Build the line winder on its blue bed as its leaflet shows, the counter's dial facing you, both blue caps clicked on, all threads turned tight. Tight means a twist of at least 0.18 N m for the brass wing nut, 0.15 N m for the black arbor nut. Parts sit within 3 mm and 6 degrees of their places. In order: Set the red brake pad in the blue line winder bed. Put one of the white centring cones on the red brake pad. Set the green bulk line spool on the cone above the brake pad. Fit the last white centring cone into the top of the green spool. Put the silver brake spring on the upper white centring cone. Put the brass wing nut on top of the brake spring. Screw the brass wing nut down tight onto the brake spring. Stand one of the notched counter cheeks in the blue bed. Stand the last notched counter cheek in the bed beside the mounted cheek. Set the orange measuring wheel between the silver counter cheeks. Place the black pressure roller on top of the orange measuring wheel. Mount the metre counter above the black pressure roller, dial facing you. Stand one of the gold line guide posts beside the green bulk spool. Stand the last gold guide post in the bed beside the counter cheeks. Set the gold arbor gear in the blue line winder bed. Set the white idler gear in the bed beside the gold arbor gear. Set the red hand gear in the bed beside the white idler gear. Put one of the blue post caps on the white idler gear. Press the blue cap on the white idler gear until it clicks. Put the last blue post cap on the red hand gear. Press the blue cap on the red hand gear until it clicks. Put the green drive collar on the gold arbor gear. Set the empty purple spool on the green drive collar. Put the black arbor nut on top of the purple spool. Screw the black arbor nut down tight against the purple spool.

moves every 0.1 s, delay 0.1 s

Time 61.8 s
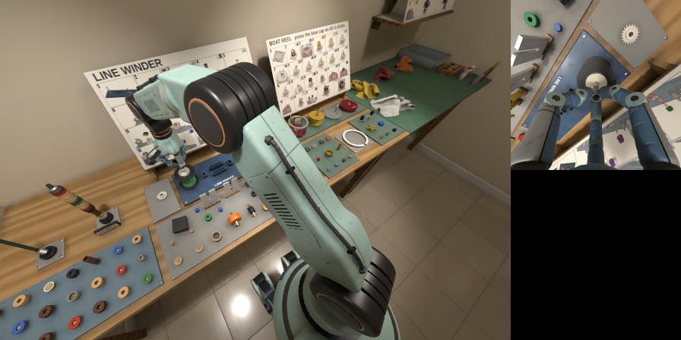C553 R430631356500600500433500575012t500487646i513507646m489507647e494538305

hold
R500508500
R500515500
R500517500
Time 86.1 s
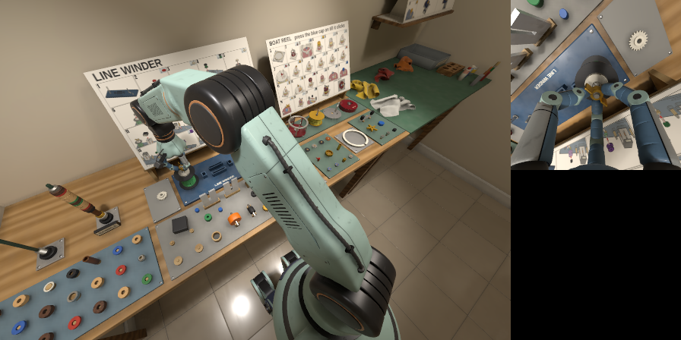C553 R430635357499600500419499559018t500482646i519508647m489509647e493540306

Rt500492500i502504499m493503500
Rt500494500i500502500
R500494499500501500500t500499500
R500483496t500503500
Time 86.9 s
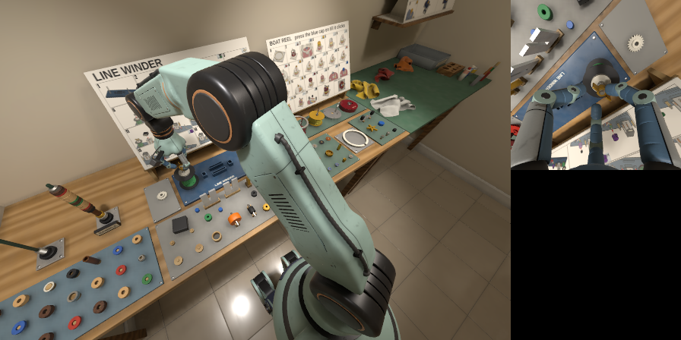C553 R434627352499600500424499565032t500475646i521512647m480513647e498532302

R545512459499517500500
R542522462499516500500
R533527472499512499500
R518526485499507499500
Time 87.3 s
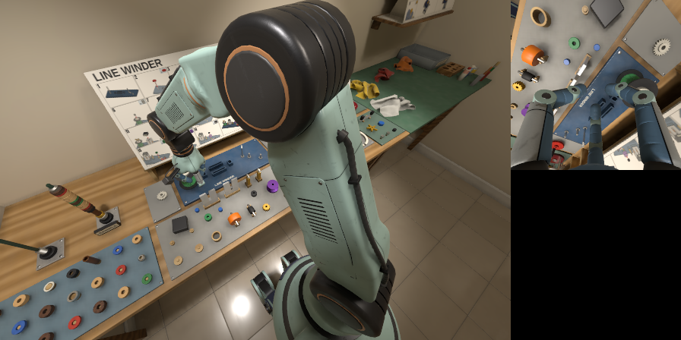C553 R452632336498600501442499581032t500476646i521512647m479512647e510520293

R506519494
R502510498
hold
hold
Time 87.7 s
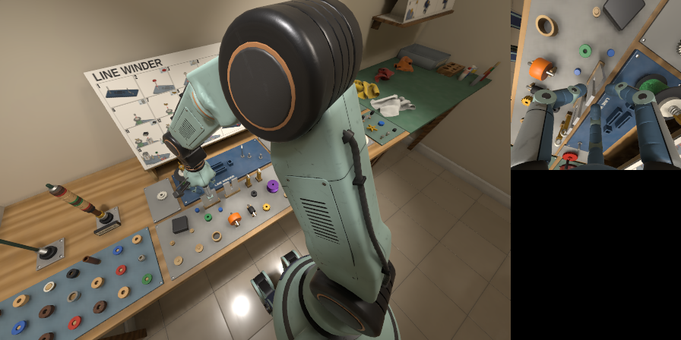C553 R457640332499600500447500585032t500476646i521512647m479512647e510520293

hold
R499505500
R499511500
R500513500
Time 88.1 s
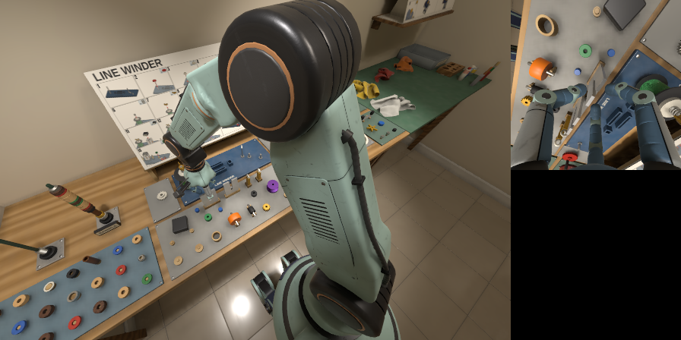C553 R457641332499600500447500585032t500476646i521512647m479512647e510520293

R500511501
R500507501501500500500
R500504500
hold
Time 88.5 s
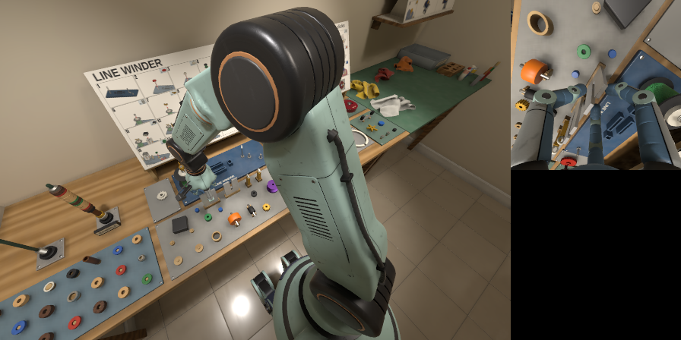C553 R457645332499600500447499585032t500476646i521512647m479512647e508522295

hold
hold
Rt500504502i497498501m503499501
hold
Rt500504501
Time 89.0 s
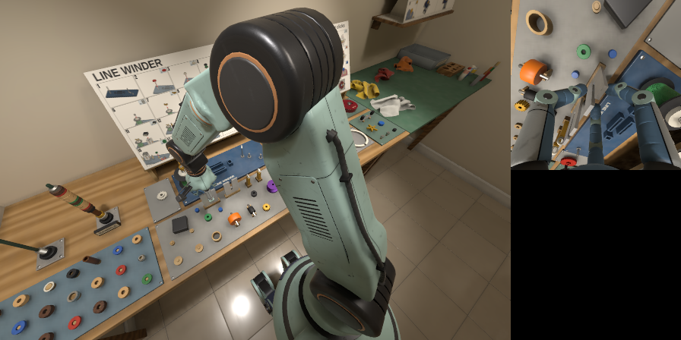C553 R457646332499600501447499585030t500477647i520512647m480511647e508522295

Rt500504501i497498500m504498500
Rt500504501i496498500m504498500
Rt500504501i496498500m504498500
Rt500507499i495497499m505497499
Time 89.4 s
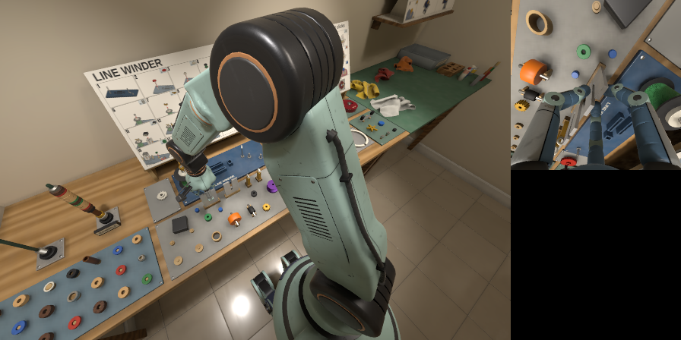C553 R457646332499600501447499585020t500482649i516509648m484509648e508522295

Rt500508498
Rt500507498
Rt500505498
Rt500507497i498498499
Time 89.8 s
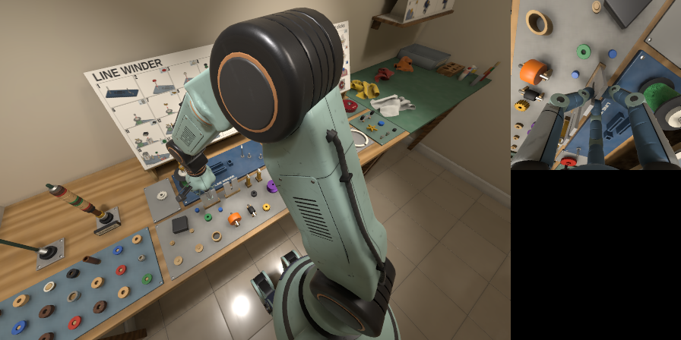C553 R457646332499600501447499585011t500489648i513508647m488508647e508522295

Rt500509496i497497499m502497499
R500498500t500510495i496496498m502496498
R500489500i496495498m503495498
R500479502t500509495i496494497m503494497
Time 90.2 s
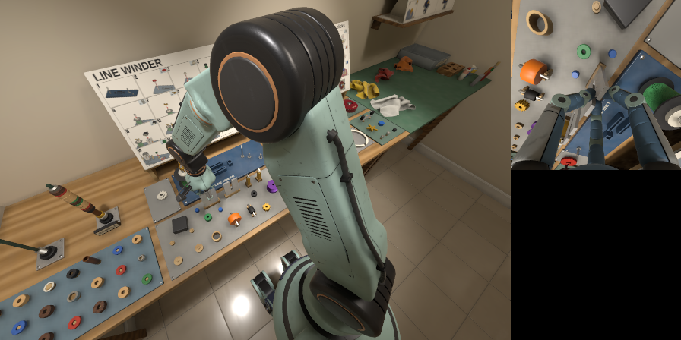C553 R457645332499600501447499585009t500492647i512508647m488508647e508522295

R499473512t500509496i496492497m503493497
R499472525
R499478537
R498483545
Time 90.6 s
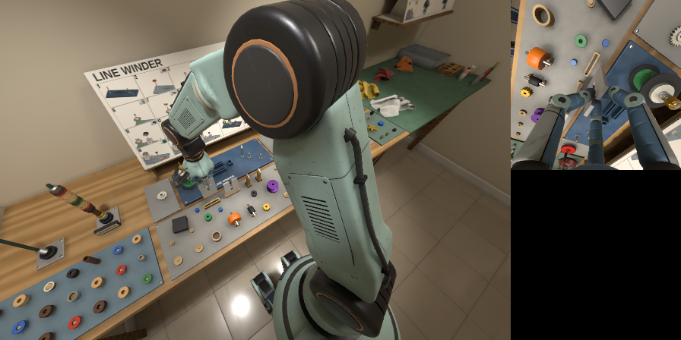C553 R457634339499600501447499585008t500491647i512507647m488507647e511520294

R498488548
R498492550
R498498550
R498502550
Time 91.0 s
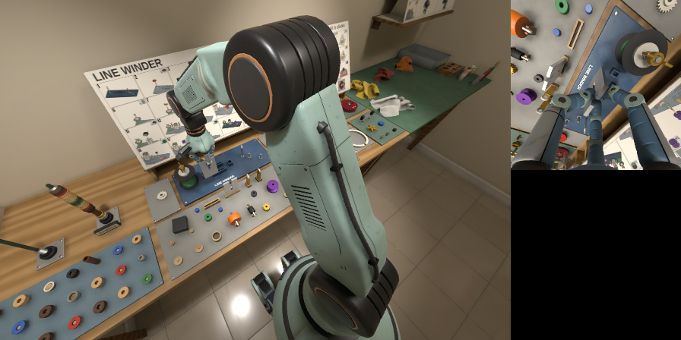C553 R456629360499600500447500585008t500491647i512507647m488507647e509525302

R498508545
R499514536
R499517522
R500517509
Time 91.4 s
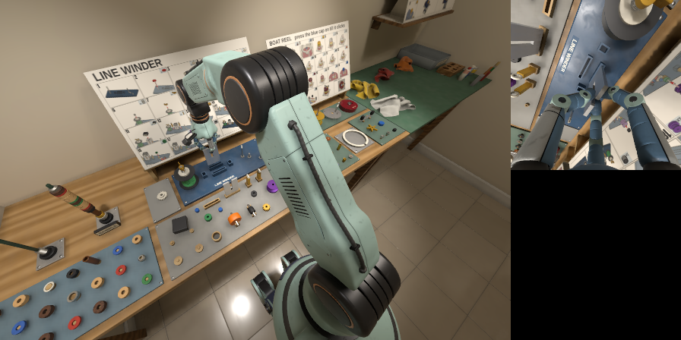C553 R456633378499600500447500585008t500491647i512507647m488507647e505536313

R500510501
R500503499
hold
hold
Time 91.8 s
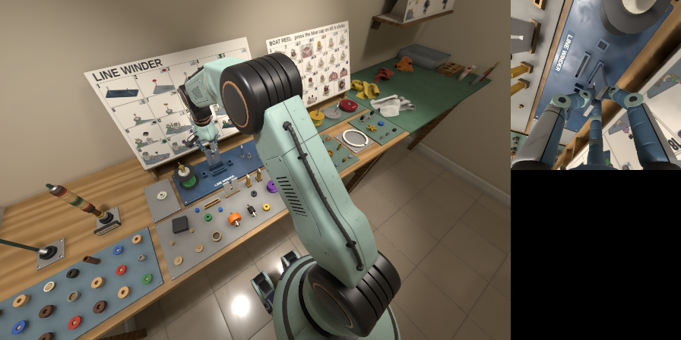C553 R456637379499600500447499585008t500491647i512507647m488507647e504539316

hold
R499501500499500499500
R499502500498499498500
R500503500
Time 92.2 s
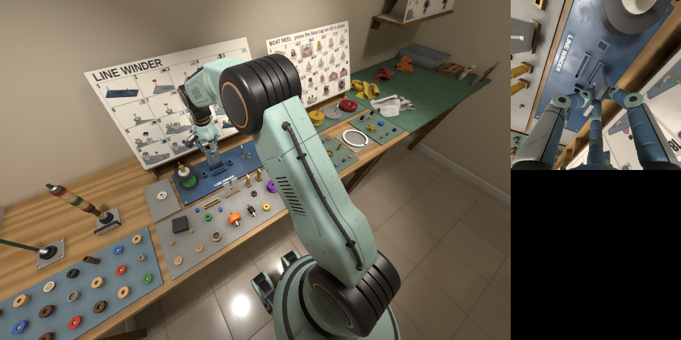C553 R456637379500600499447501585008t500491647i512507647m488507647e504539316

R500504500
R500505499
R500505500
R500505500
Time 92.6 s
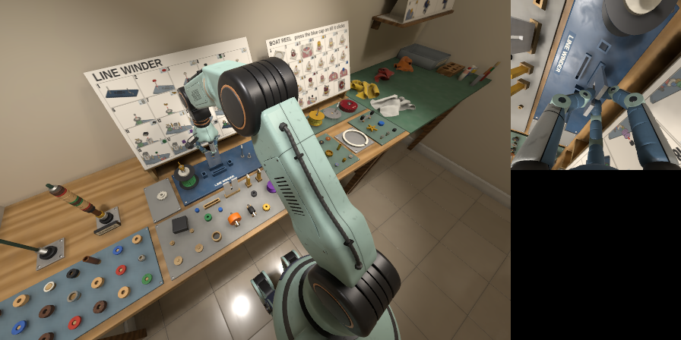C553 R455639379501600499446502584008t500491647i512507647m488507647e503541317

R500505500
R500505500
R500504500
R500504500
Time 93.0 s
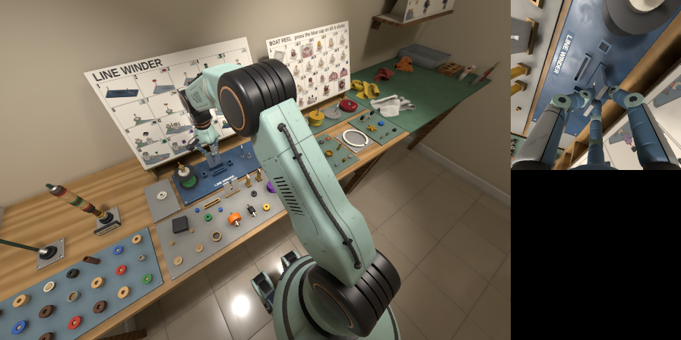C553 R456641379501600499446502584008t500491647i512507647m488507647e503542317

R500505500
R500505500
R500504500
R500503500
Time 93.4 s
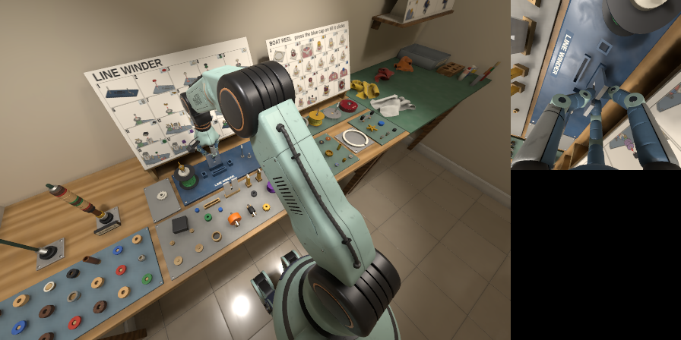C553 R456643379501600499446502584008t500491647i512507647m488507647e502542318

hold
R500500500
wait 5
Rt500508496i500499500m500499500
Rt500504498i500499500m500499500
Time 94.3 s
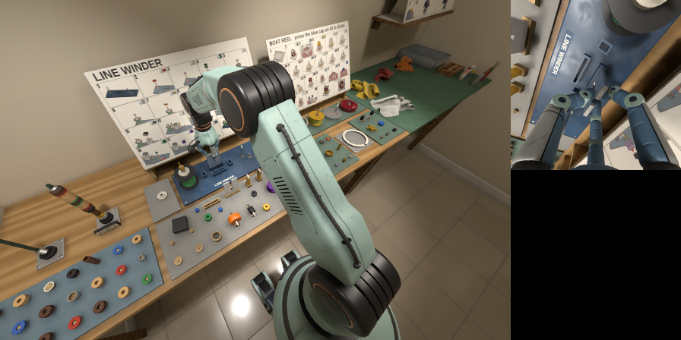C553 R456643379501600499446502584008t500491647i511507647m488507646e502543318

Rt500499500i501500500m499500500
Rt500497500i502500499m498500499
Rt500495500i504501500m496501500
Rt500487499i509504500m491504500
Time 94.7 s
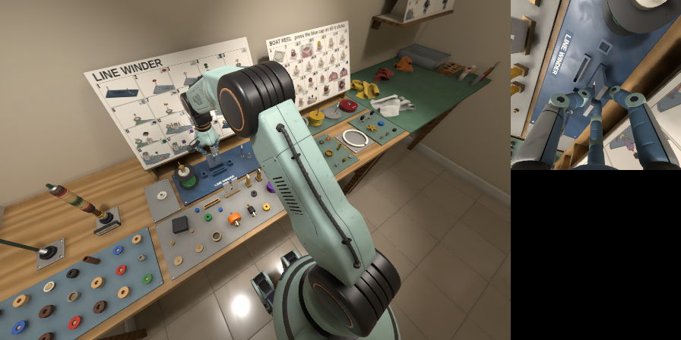C553 R456644379501600499446502584012t500489647i512509647m487508646e502543318

Rt500488499m493504500
Rt500493500i503501500m498501500
Rt500499500
R500491500
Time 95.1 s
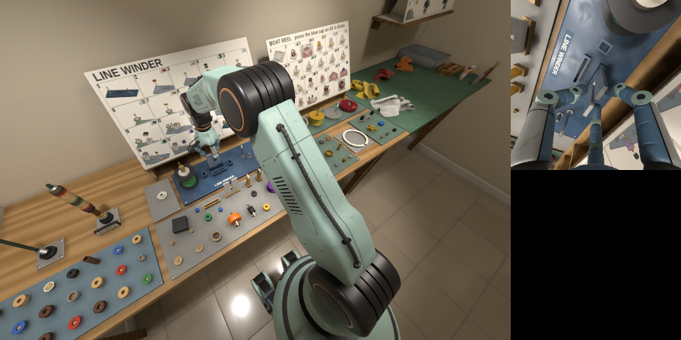C553 R456644379501600499446502584029t500477647i519512647m481511647e502543318

R500479500t500501500
R502471496
R505470491
R514476478
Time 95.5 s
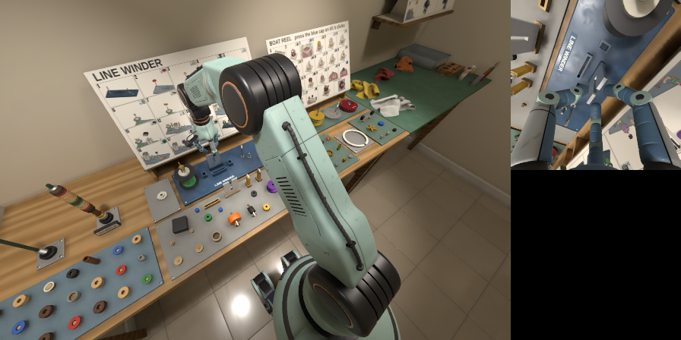C553 R456634378501600499446501584026t500479647i518511647m482511647e504539316

R525484462500500500500
R532493451501501501500
R534502448
R531512452
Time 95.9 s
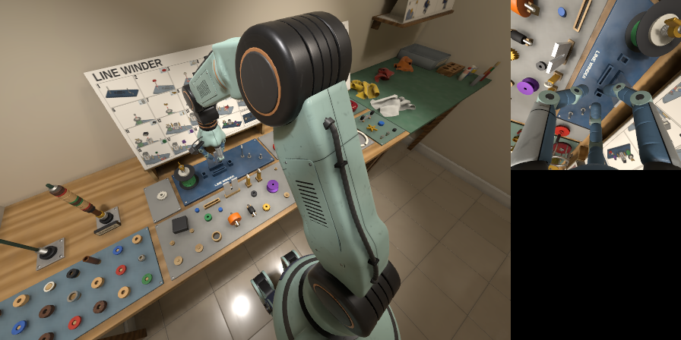C553 R467629361500600501447499585026t500479647i518511647m482511647e513525304

R527520458
R519522470
R509520485
R503514495
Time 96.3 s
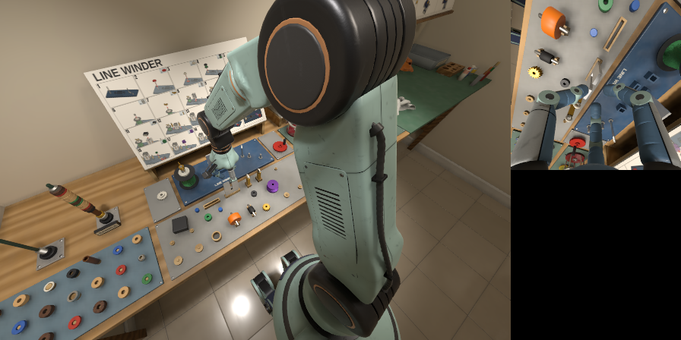C553 R477637345500600501447499585026t500479647i518511647m482511647e519517295

R501507499
hold
hold
R500505501500500501500
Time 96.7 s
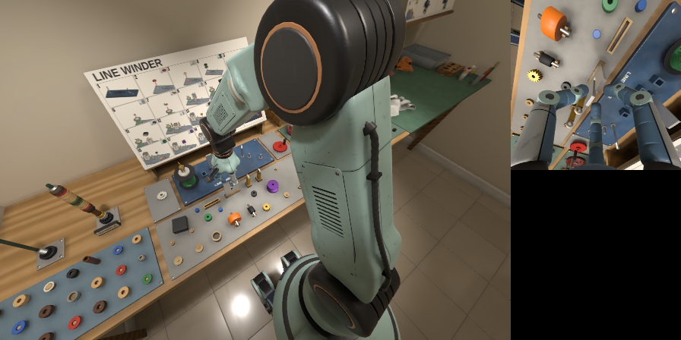C553 R477640345500600500447500585026t500479647i518511647m482511647e518518296

R500511501
R500513501
R500511500
R500507500
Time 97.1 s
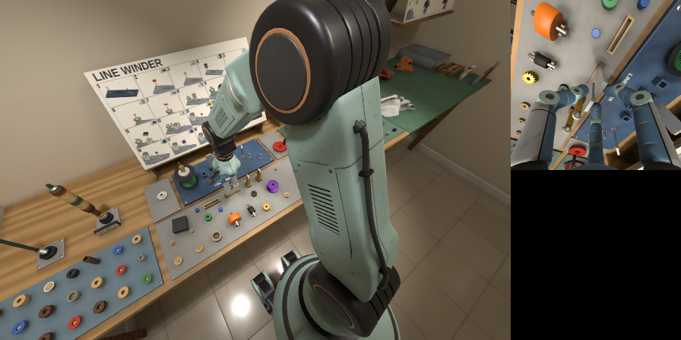C553 R477644345499600500447500585026t500479647i518511647m482511647e517519298

R500503500
R500501500
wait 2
Rt500504501i497498500m503498500
hold
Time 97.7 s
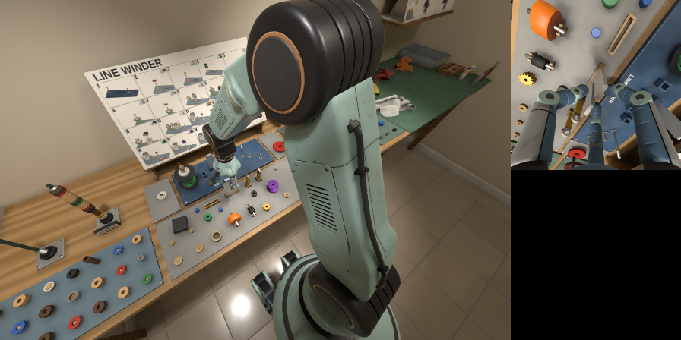C553 R477645345499600500447500585026t500479647i518511647m482511647e516520299

Rt500504501
Rt500504500i497498500m503498500
Rt500505500i496498500m503498500
Rt500505500m503498500
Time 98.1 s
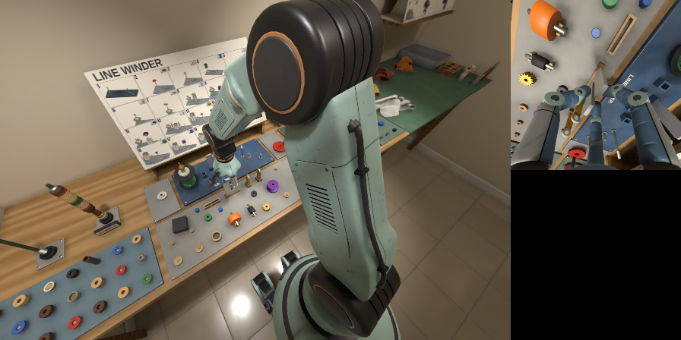C553 R477645345499600500447500585018t500483648i515509647m485509647e516520299

Rt500506499
Rt500505499
Rt500506498m502499500
Rt500508497i498498499
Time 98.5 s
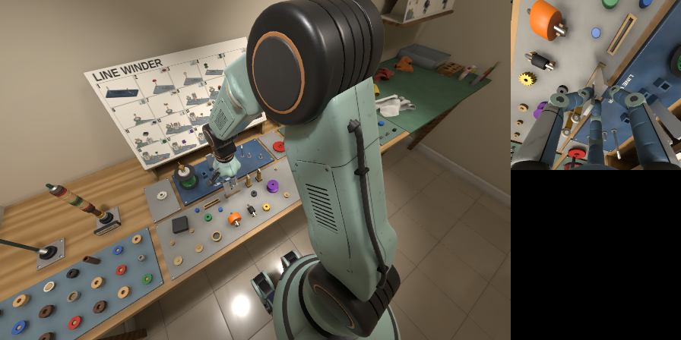C553 R477645345499600500447500585011t500489648i513508647m487508647e516520299

Rt500510496i498496499m503497499
Rt500510495i497495498m504495498
R500498500i497493497m504493497
R500489500t500508495i497492497m503492497
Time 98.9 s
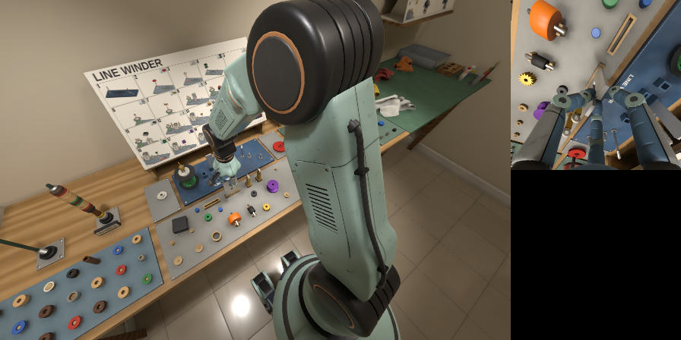C553 R477645345499600500447499585009t500492647i512508647m488509647e516520299

R498478502
R491473514
R483474527
R476480538
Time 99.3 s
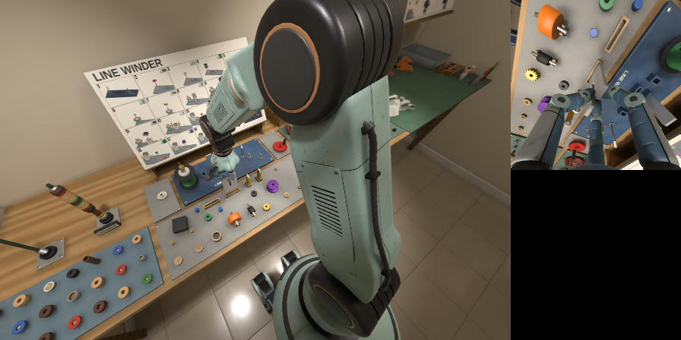C553 R476638347499600500447499585008t500491647i512507647m488508647e518518297

R472487544
R473497543
R476504538
R485511524
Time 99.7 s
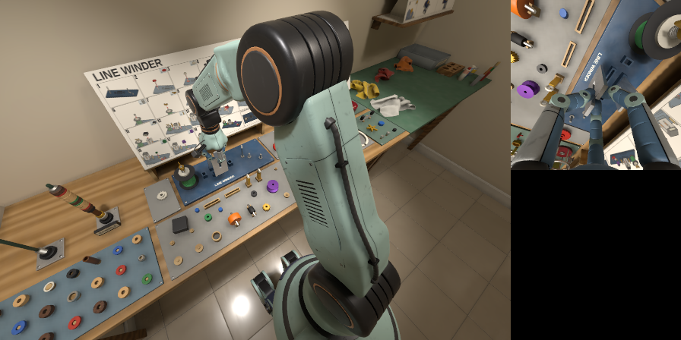C553 R465632364499600500447500585008t500491647i512507647m488507647e512526305

R494515510
R499510502
R500503500
R500500500
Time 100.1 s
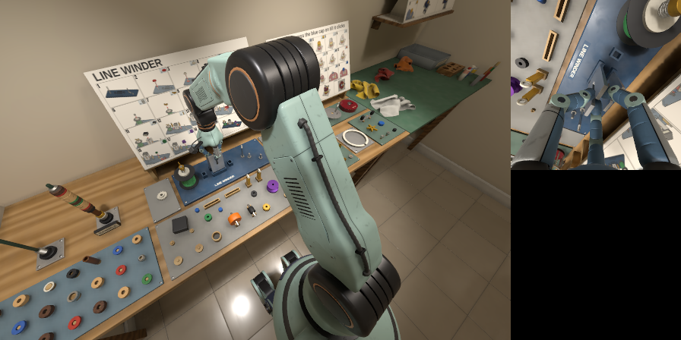C553 R461637371499600500447500585008t500491647i512507647m488507647e508532311

hold
hold
R500501499502501500500
R499502498503502500500
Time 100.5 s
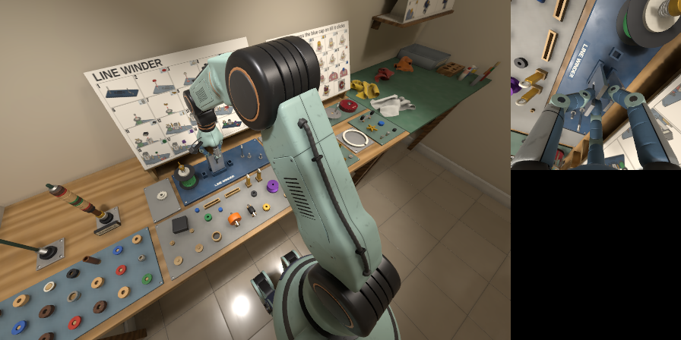C553 R461637371499600500447500585008t500491647i512507647m488507647e508532311

R500503498
R500504500501501500500
R500505501
R500505500
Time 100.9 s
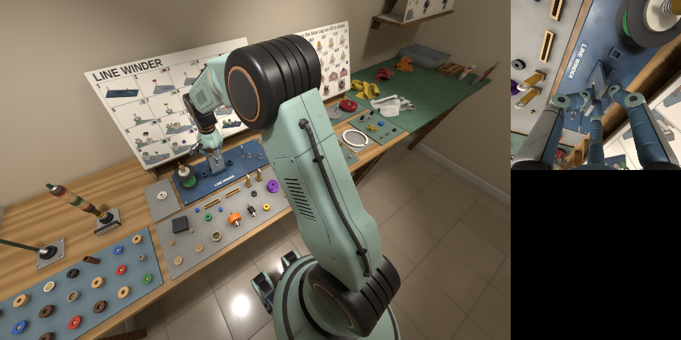C553 R461638371499600503449497586008t500491647i512507647m488507647e508532310

R500505500
R500505500
R500505500
R500505500
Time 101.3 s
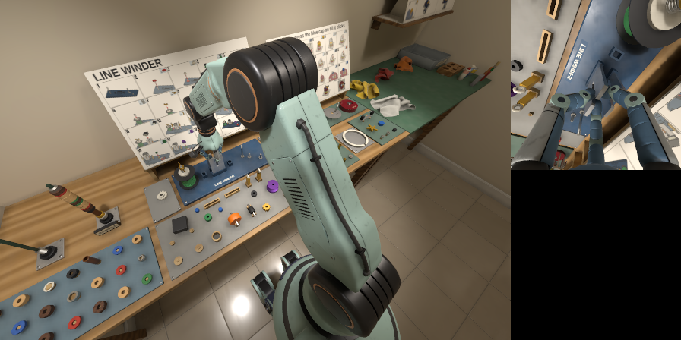C553 R461640371499600503449497586008t500491647i512507647m488507647e507533311

R501505500
R501505500
R500504500
R499504500
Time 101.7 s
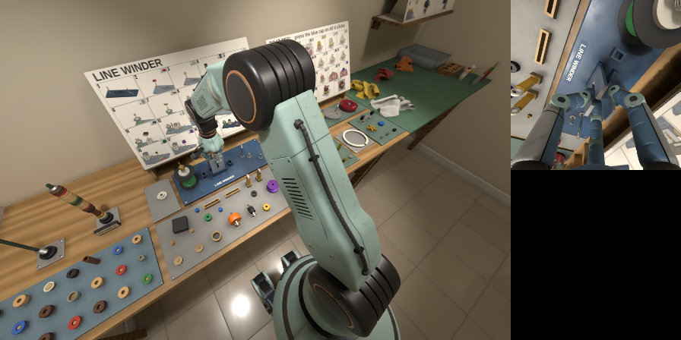C553 R461643371499600503449497586008t500491647i512507647m488507647e507533311

R500503500
hold
R500500500
hold
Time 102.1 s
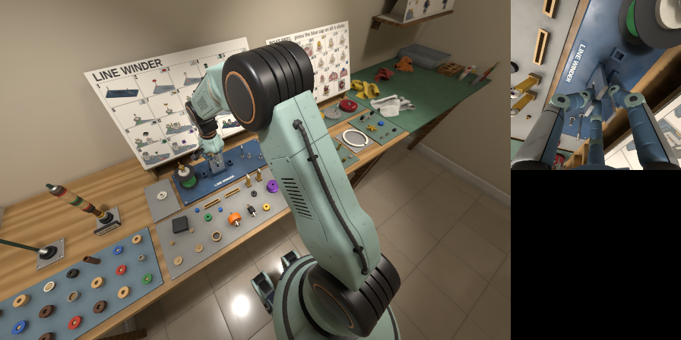C553 R461644371499600503449497586008t500491647i512507647m488507647e506534312

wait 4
Rt500505497i500500501m500499500
Rt500501500i499500500m500499500
Rt500498500i501501500m498501500
Rt500496500i504501499m497501500
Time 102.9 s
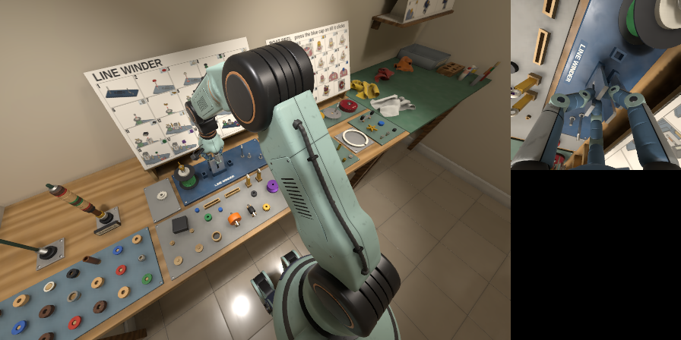C553 R461643371499600503449497586009t500491647i512508647m488508647e506534312

Rt500490499i508503499m493503499
Rt500489500m493503500
Rt500493500i503501500m497501500
Rt500498500
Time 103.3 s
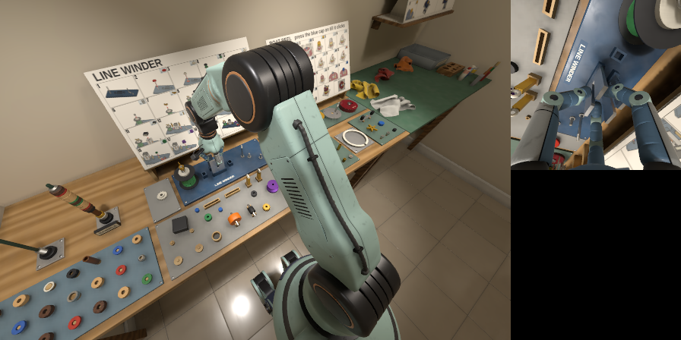C553 R461644371499600503449497586023t500482646i518510646m483511647e506534312

R500497500m501499500
R500489500i499500500
R500483500
R500483500
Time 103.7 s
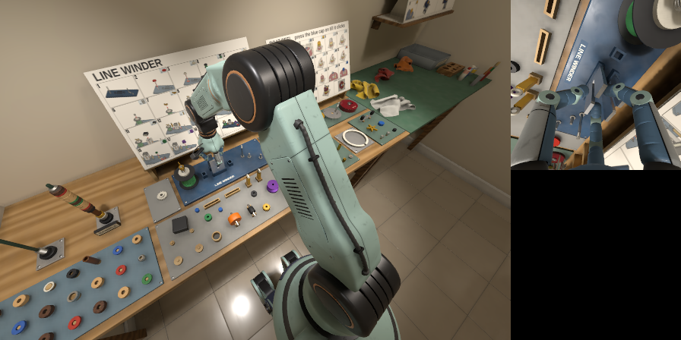C553 R461642371499600503449497586025t500479647i518510646m482510647e507533311

R500487500
hold
hold
hold
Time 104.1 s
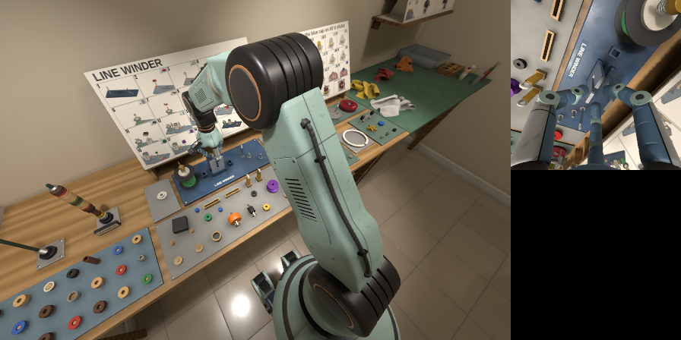C553 R461636371499600503449497586025t500479646i518510646m482510647e508531309

hold
hold
hold
hold
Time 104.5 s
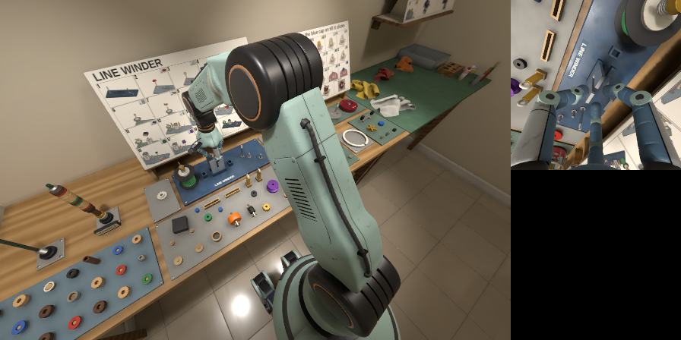C553 R461636371499600503449497586025t500479646i518510646m482510647e508531309

R504498491t500494500i506503500m494503500
R508496479t500482500i516509500m484509500
R514497463500499500500t500481500i517510500m483510500
R519500451499499500500
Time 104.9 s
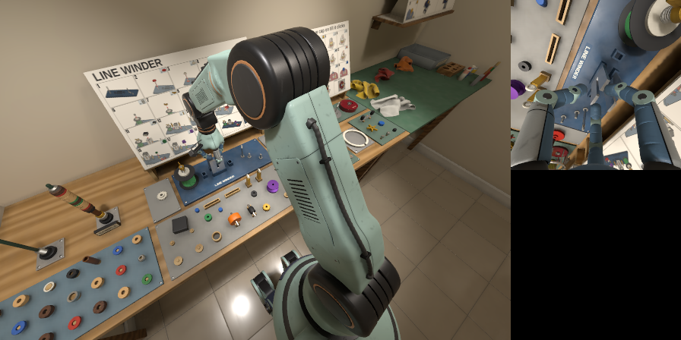C553 R462635367499600503449497586037t500473647i523513646m477513647e510528307

R522503446
R522506446t500498500
R522509445498499500500
R522511446
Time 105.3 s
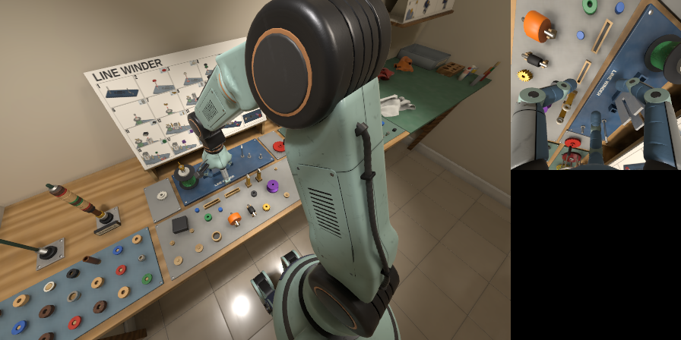C553 R471637344499600503448497585065t500459647i535520646m465520647e517518294

R522514446
R521517447
R518521454498499499500
R515525463
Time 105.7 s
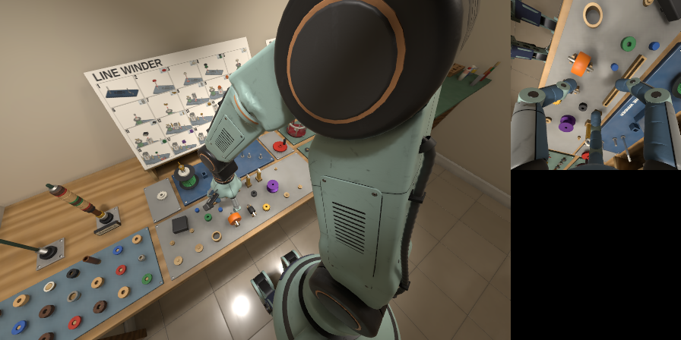C553 R479642324499600502448498585066t500459647i535521646m465521647e523512285

R509523478
R504519490
R501511497
hold
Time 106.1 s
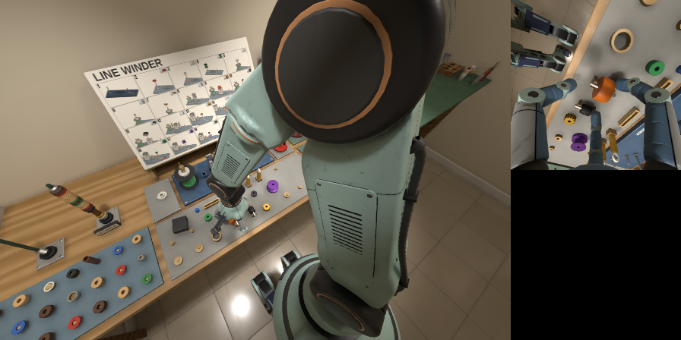C553 R484653310500600501447499585066t500459647i535521646m465521647e519514286

hold
hold
R500506501
R500512501
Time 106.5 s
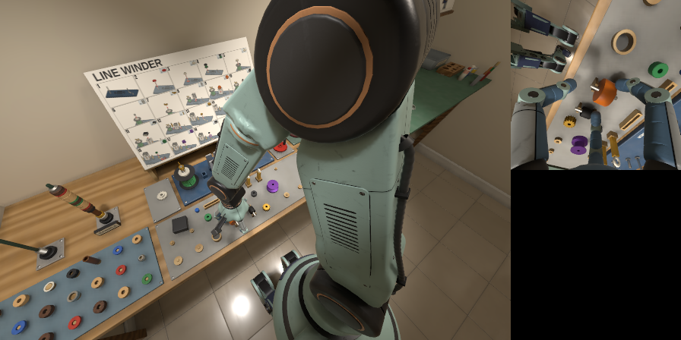C553 R484654310500600500447499585066t500459647i535521646m465521647e518514287

R500513501
R500511500
R500507500
R500504500
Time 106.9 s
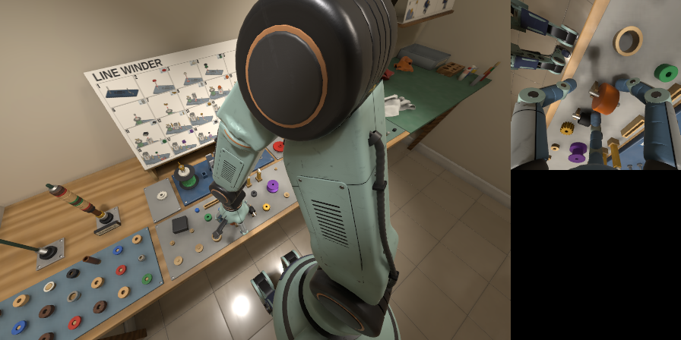C553 R484659310500600500447500585066t500459647i535521646m465521647e515517290

hold
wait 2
Ri495497501m506497500
hold
Ri495497500m506497500
